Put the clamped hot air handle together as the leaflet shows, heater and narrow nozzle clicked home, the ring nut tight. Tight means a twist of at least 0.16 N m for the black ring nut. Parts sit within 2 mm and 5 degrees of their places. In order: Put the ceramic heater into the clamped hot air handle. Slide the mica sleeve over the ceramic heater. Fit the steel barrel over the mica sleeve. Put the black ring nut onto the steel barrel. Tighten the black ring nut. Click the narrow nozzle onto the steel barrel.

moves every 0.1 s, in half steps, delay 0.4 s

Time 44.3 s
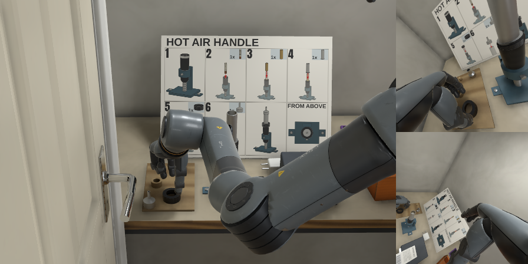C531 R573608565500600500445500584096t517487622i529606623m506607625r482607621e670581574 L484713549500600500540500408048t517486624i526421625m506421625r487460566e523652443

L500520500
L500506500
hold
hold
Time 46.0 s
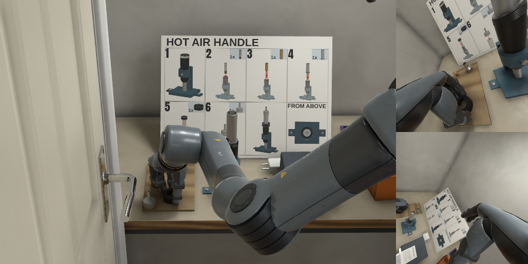C531 R573608565500600500445500584096t517487622i529606623m506607625r482607621e670581574 L483721548500600500540500408032t516478623i526430625m506429624r487460565e524654445

L500418498r500500497
L500400498t501484496m500507498
L500392498r500499498
L502388498r500499498
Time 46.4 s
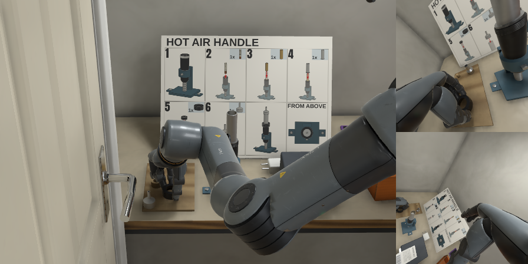C531 R573608565500600500445500584096t517487622i529606623m506607625r482607621e670581574 L483714548500600500540500408032t517478624i526430625m506429624r487460561e522652443

L504388501498502500500
L518392505
L537398510t502484497r500499499
L562420515500500500500
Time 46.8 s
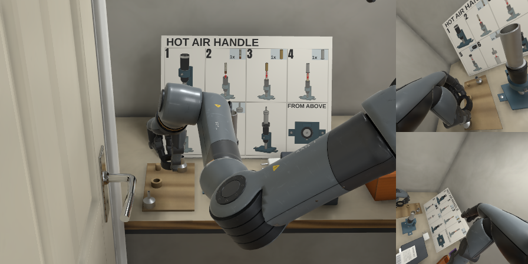C531 R573608565500600500445500584096t517487622i529606623m506607625r482607621e670581574 L483692548500600501540501408032t516478623i526430625m506429624r487459558e517645439

L588444523
L601472527
L603490529
L591500526
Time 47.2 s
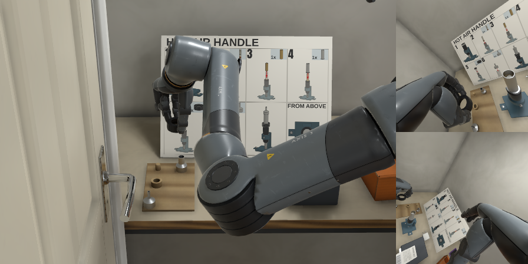C531 R573608565500600500445500584096t517487622i529606623m506607625r482607621e670581574 L491671550499600500539501408032t516478623i526430625m506429624r487458557e514639440

L568502518e507508523
L539502510
L516500502
hold
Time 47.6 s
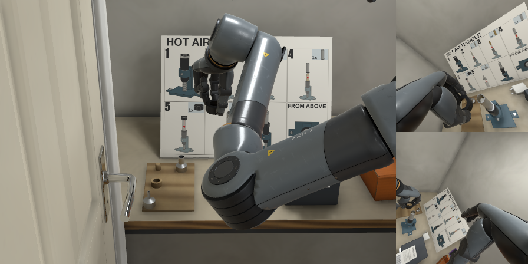C531 R574608565500600500445500584096t517487622i529606623m506607625r482607621e670581574 L512667556499600500539500408032t516478624i526430625m506429624r487458557e516643447

hold
hold
hold
L500500502
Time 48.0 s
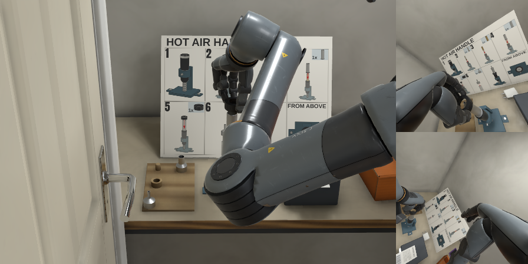C531 R573608565500600500445500584096t517487622i529606623m506607625r482607621e670581574 L517667558500600500539500408032t516478624i526430625m506429624r486458557e516643449

L498504502
L498508502500500498500
L495510503501500496500t503484496i499510498r500499500
L495510503
L498510502
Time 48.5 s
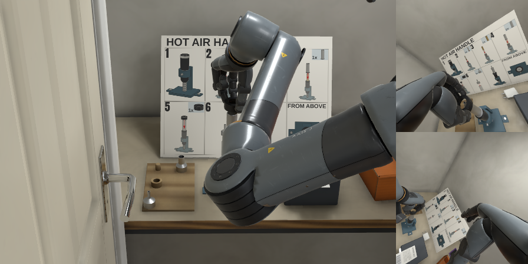C531 R573608565500600500445500584096t517487622i529606623m506607625r482607621e670581574 L517668558500600500539500408032t516478624i526430625m506429624r486458557e516643449

L500510500
L500512500
L500512500
L500512500
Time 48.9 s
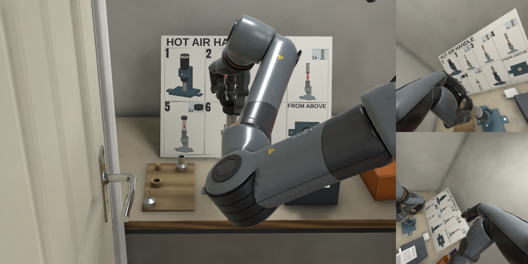C531 R573608565500600500445500584096t517487622i529606623m506607625r482607621e670581574 L516670558501600500539500408032t517478623i526430625m506429624r486457557e517644449

L502510500
L502510500
L500512500
L500512500
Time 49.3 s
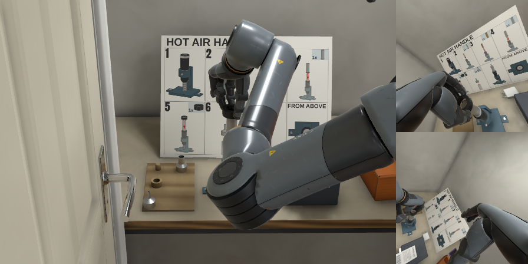C531 R573608565500600500445500584096t517487622i529606623m506607625r482607621e670581574 L516673558501600500539500408032t517478623i526430625m506429624r486457557e517645448

L500510500
L500510500
L500512500
L500512500
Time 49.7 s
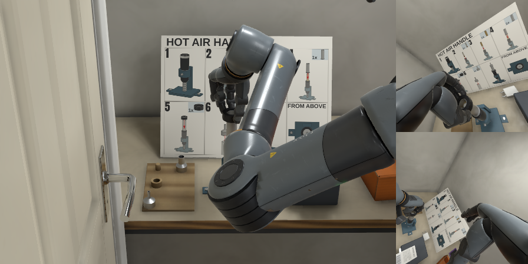C531 R573608565500600500445500584096t517487622i529606623m506607625r482607621e670581574 L516675558501600500539500408032t517478623i526430625m506429624r486457557e518646448

L500510500
L500510498
L500512498
L500512500
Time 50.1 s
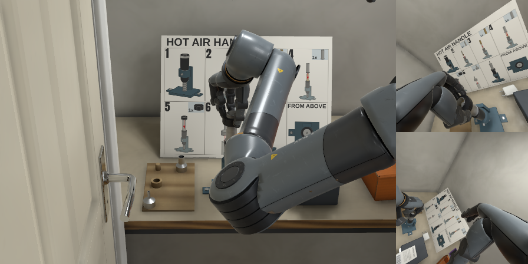C531 R573608565500600500445500584096t517487622i529606623m506607625r482607621e670581574 L516678559501600500539500408032t517478623i526430625m506429624r486457557e518646448

L500510500
L500510500
L502512500
L502512500
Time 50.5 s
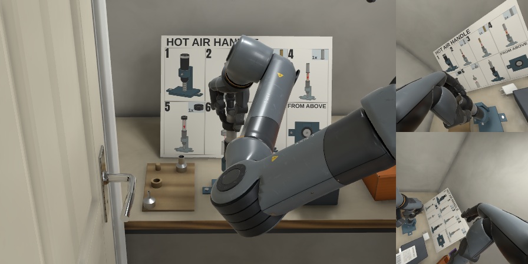C531 R573608565500600500445500584096t517487622i529606623m506607625r482607621e670581574 L516680558501600500539500408032t517478623i526430625m506429624r486457557e519647447

L500510500
L500510500
L500512500
L500512500
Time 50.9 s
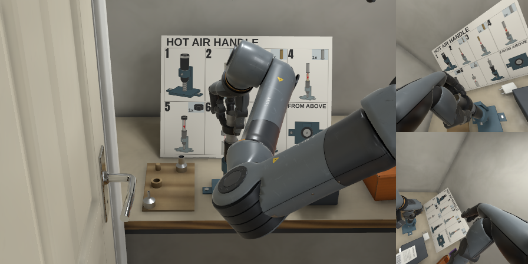C531 R573608565500600500445500584096t517487622i529606623m506607625r482607621e670581574 L516683558501600500539500408032t517478623i526430625m506429624r486457557e520648447

L500510500
L500510498
L500510498
L500512500
